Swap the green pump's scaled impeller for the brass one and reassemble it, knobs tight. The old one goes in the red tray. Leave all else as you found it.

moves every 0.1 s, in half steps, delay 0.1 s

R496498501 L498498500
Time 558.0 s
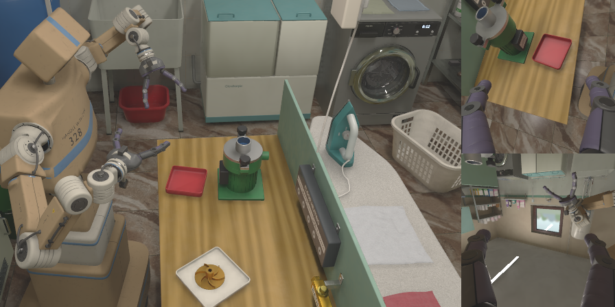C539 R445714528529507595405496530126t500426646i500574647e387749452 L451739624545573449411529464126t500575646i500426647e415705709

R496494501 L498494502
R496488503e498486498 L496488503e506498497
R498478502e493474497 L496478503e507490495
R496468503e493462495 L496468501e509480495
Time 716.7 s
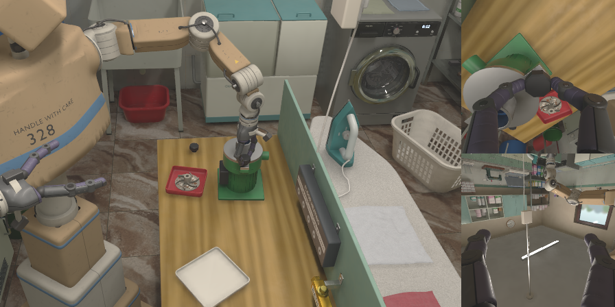C539 R432651425566507575425496566126t500426646i500574647e340681380 L524756560500600500444500417032t500525646i500476646e485658589

hold
Lt500503500
Li500498500
hold
Lt500501500
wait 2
L498498501500454500500
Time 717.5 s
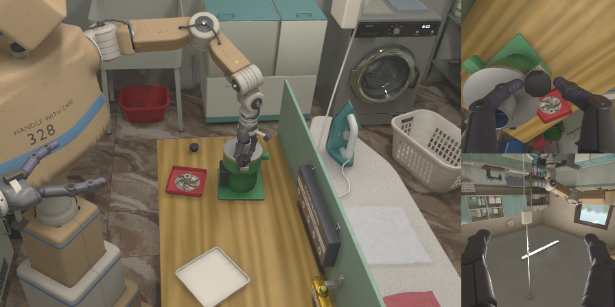C539 R432652425566507575425496566126t500426646i500574647e340681380 L524756560500600500444500417041t500529646i500472646e485658589

L498498501500408500500
L498496501500388500500
L498496501500384500500
L498498501500384500500
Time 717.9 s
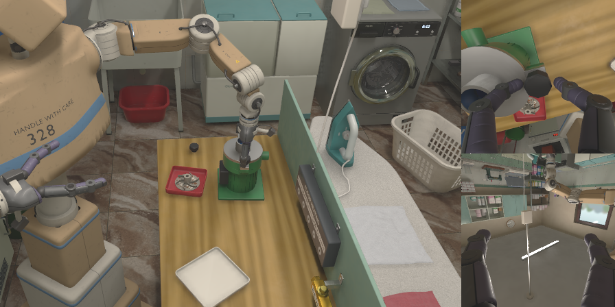C539 R432652425566507575425496566126t500426646i500574647e340681380 L524756560500600500493500400042t500530646i500471646e485660590

L498498501500386500500
L498498501500388500500
L498498501500384500500
L498498501500382500500e504506493
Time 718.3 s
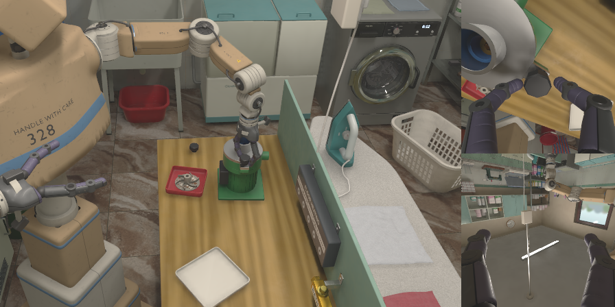C539 R432652425566507575425496566126t500426646i500574647e340681380 L524756560500600500569500427042t500530646i500471646e485664591

L496496501500384500500
L498496501500384500500e502498492
L497498503500386500500
L498496501500386500500e502498492
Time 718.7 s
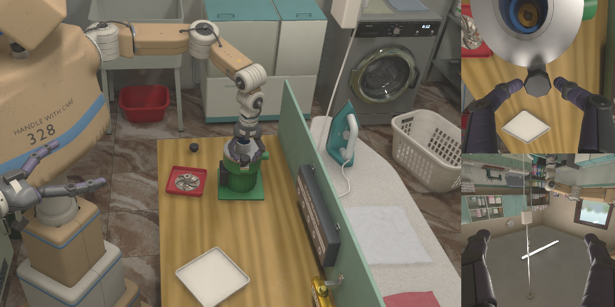C539 R432651425566507575425496566126t500426646i500574647e340681380 L524756560500600500600500503042t500530646i500471646e485665591

L496498501500384500500
L498496499500386500500e503500490
L498498501500388500500e503496490
L498496501500386500500
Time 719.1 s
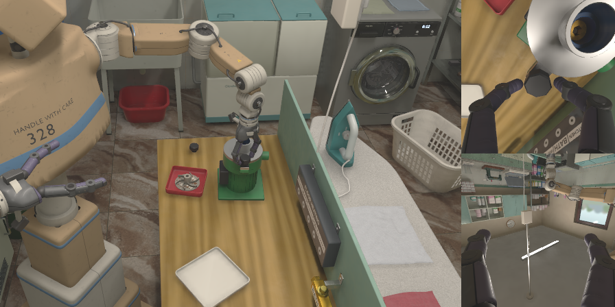C539 R432651425566507575425496566126t500426646i500574647e340681380 L524756560500600500565500576042t500530646i500471646e485665591

L498496501500382500500e502502492
L497498503500382500500
L496498501498386499500e503498497
L498498501498384499500
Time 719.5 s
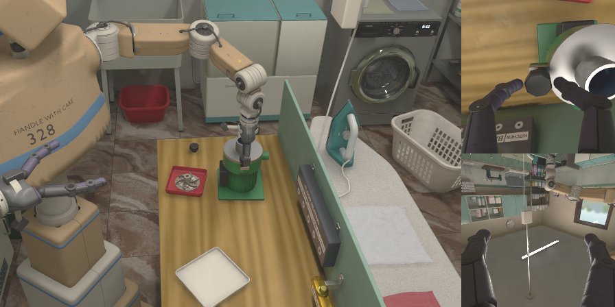C539 R432652425566507575425496566126t500426646i500574647e340681380 L524755560500600500488500599042t500530646i500471646e485665591

L498496501500386500500e503496490
L495498503500388500500
L498496501500388500500e500500494
L498498501500386500500
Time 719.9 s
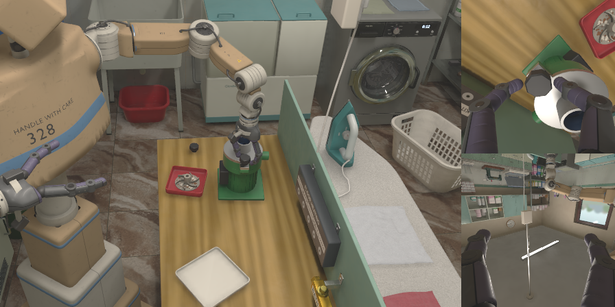C539 R432652425566507575425496566126t500426646i500574647e339681380 L524755560500600500418500557042t500530646i500471646e485665591

L498496501500390500500t500495500i500505501
L498498501500420500500i500509501e500506494
L497498503500458500500t500495500i500504500
L498496501498482499500t500499500i500506500
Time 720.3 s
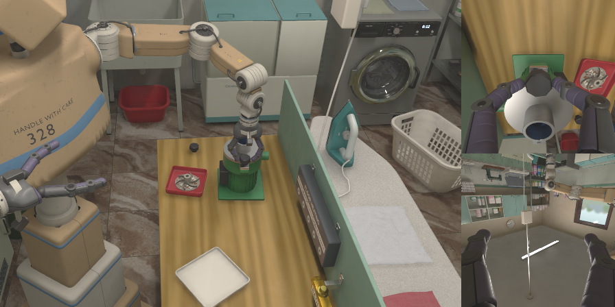C539 R432651425566507575425496566126t500426646i500574647e340681380 L524756560500600500401500489035t500526646i500475647e485666591

L498496501t500493498i500510497
Lt500485495i500521492
Lt500479492i500529487
L496496501500508500500i500528488
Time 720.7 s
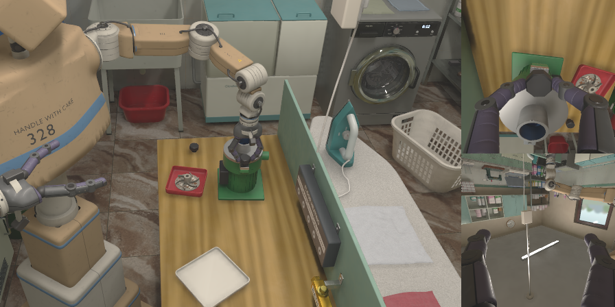C539 R432651425566507575425496566126t500426646i500574647e340681380 L524756560500600500402500481029t500524646i500478646e485666591

L496496501500546500500t500479493i500528488
L498496501500590500500t500480493
L498496501501612498500
L498496501501614498500
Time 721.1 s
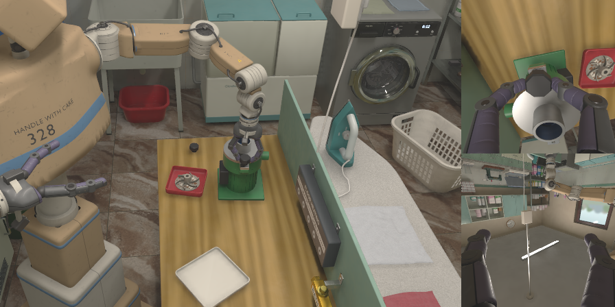C539 R432651425566507575425496566126t500426646i500574647e340681380 L524756560500600500403500523029t500524646i500478646e485665591

L498496501500614500500e504480487
L498496501500614500500
L498496501500614500500
L498496501500614500500
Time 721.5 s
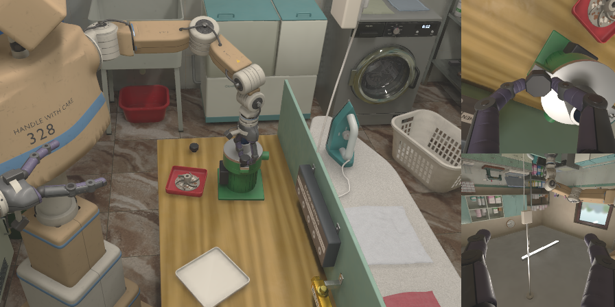C539 R432651425566507575425496566126t500426646i500574647e339681380 L524756560500600500452500588029t500523646i500478646e485662590

L498496501500614500500
L498496501500614500500
L498496501500616500500e503494490
L498496501500614500500
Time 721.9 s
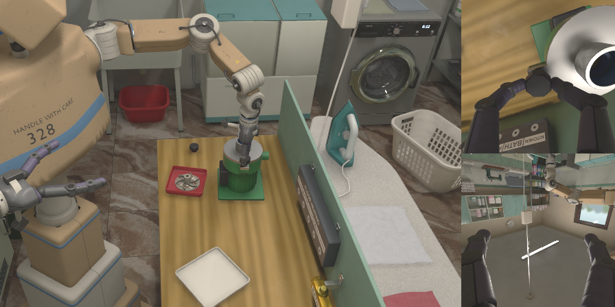C539 R432651425566507575425496566126t500426646i500574647e339681380 L523756560500600500532500595029t500523646i500478646e485659589

L498496501500616500500e502506494
L498496501500614500500
L499496502498614499500e501502496
L499496502498614499500
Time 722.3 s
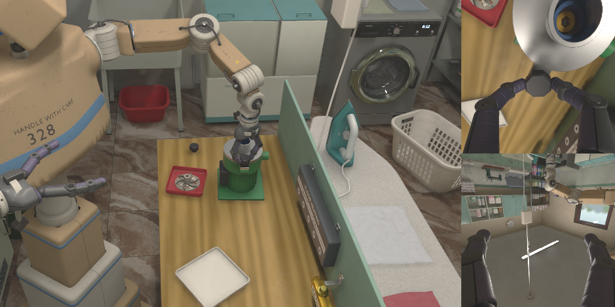C539 R432652425566507575425496566126t500426646i500574647e340681380 L523756560499600500592500540029t500523646i500478647e485659589

L498496501501614498500e501502496
L498496501501616498500
L498496501500616500500e502502494
L498496501500616500500
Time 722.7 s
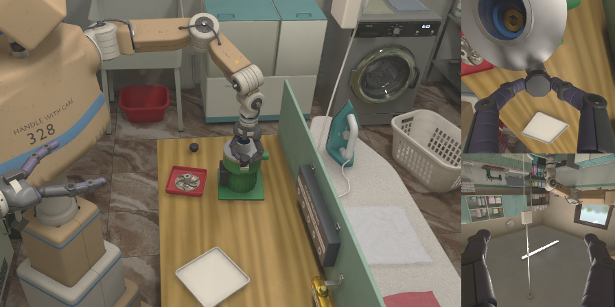C539 R432652425566507575425496566126t500426646i500574647e339681380 L524756560500600500591500459029t500523646i500478647e485659589

L498496501500614500500e503504497
L498496501500614500500
L498496501500614500500e503502497
L498496501498614499500e500508500
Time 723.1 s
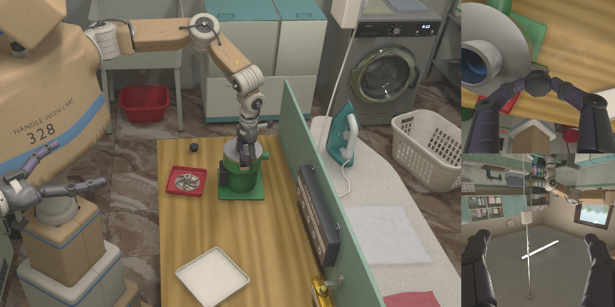C539 R432652425566507575425496566126t500426646i500574647e339681380 L524756560500600500531501405029t500523646i500478647e485659589

L498496501498614499500
L498496501500608500500t500485495i500523491
L498496501500580500500t500495499i500508498
L498496501500542500500t500501500i500499500
